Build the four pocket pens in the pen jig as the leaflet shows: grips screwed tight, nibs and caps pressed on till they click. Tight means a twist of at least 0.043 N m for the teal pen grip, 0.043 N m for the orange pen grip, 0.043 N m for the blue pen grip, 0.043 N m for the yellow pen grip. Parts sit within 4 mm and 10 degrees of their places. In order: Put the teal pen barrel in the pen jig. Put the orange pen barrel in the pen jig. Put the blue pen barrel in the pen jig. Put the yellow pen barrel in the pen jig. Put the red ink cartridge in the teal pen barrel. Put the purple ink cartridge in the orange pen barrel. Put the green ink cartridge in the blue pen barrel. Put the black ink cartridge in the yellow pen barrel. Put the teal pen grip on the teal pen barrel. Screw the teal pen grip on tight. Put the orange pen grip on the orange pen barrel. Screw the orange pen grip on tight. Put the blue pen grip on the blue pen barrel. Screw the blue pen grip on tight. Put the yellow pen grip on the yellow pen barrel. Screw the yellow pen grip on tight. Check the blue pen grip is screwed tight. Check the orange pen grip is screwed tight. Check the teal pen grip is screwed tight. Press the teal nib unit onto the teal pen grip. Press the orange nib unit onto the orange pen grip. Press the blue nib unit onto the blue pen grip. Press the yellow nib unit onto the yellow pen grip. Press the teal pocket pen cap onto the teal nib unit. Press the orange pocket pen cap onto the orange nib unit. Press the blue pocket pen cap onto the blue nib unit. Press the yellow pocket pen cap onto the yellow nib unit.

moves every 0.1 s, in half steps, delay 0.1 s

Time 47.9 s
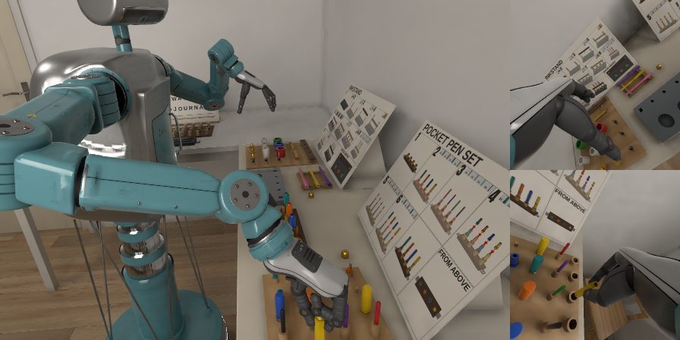C524 R515594335504600498588496453003t515533624i516557626m507544568e421530335 L494566532500600500400500497096t515512623i521394624m504394625e449562585

R500444581m500500497
R499460594
R498476600m500500497
R497490602
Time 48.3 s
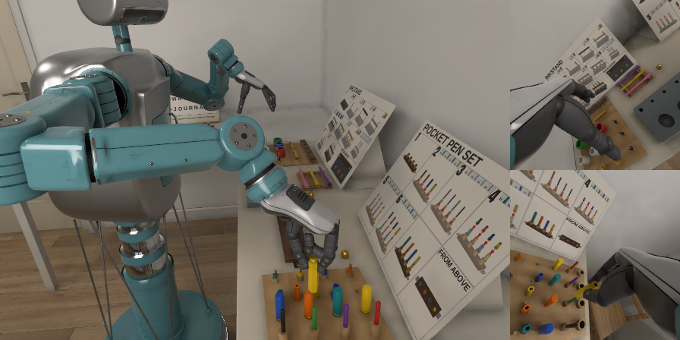C524 R515583353504600498588496454003t515533624i516557626m507544565e425529335 L494566532500600500400500497096t515512623i521394624m504394625e449562585

R497500602
R497506605m500501499e564494516
R497514605e574492524
R498518600
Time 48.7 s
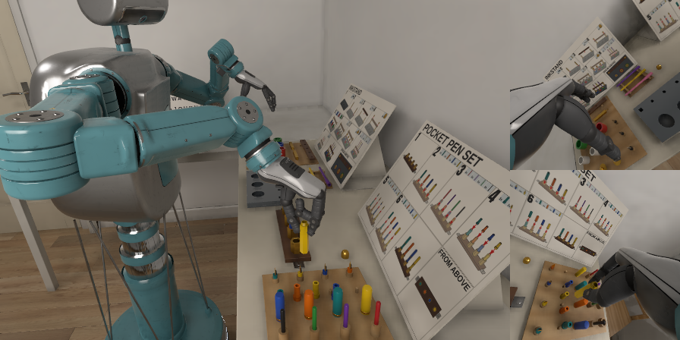C524 R515583375504600498588496454003t515533624i516557626m507545563e439528339 L494566532500600500400500497096t515512623i521394624m504394625e449562585

R496528599
R498534596
R498538580
R498540559
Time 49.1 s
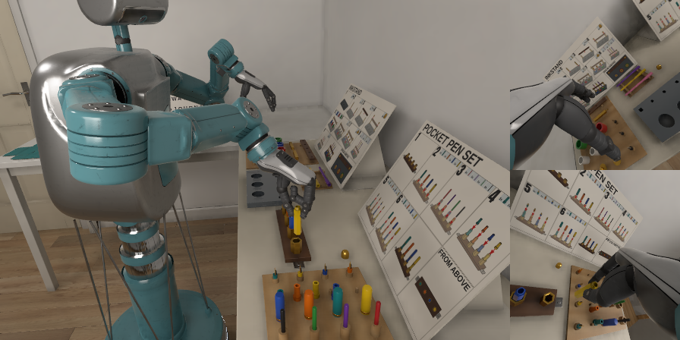C524 R514590396504600498588496454003t515533624i516557626m507545563e455531347 L494566532500600500400500497096t515512623i521394624m504394625e449562585

R500536532
R500530512
R499518502
hold
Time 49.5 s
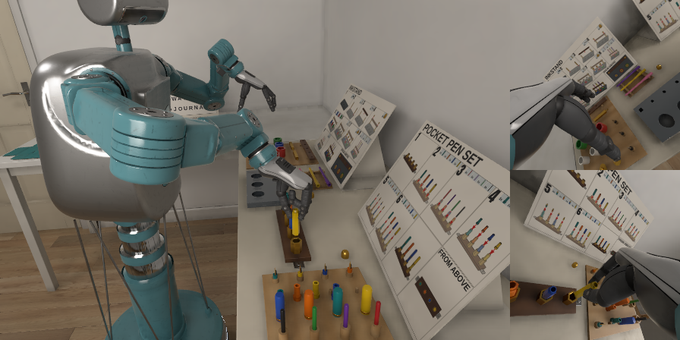C524 R514597402504600498588496453003t515533624i516557626m507545563e459534350 L494566532500600500400500497096t515512623i521394624m504394625e449562585

hold
hold
R500502500
R503506499
R503510499
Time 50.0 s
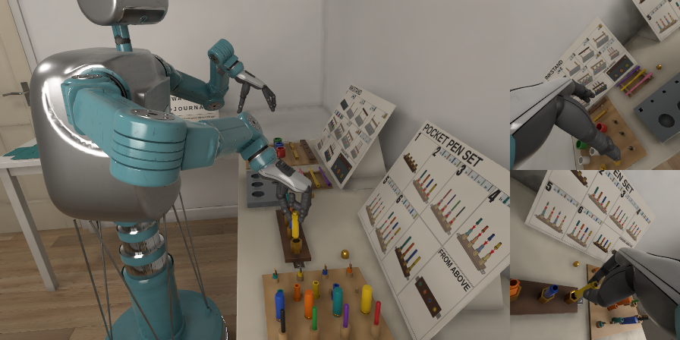C524 R514598402504600498588496454003t515533624i516557626m507545563e459534350 L494566532500600500400500497096t515512623i521394624m504394625e449562585

R500510500
R500508500
R500506500
R500506500
